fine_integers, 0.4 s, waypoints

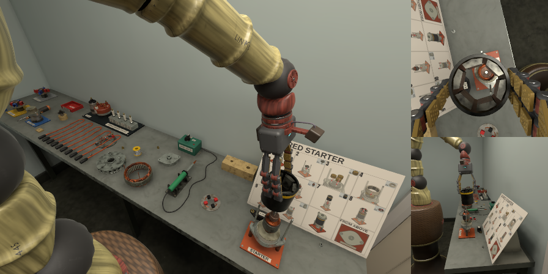R 452 -293 304, 2 -28 -96, -99 15 -6, 81. Base. Camera 40 -297 710, 69 41 -60, 52 -85 2
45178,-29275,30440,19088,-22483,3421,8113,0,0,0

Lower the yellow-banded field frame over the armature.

44193,-30498,21004,17740,-22393,3103,6961,-5,18,1
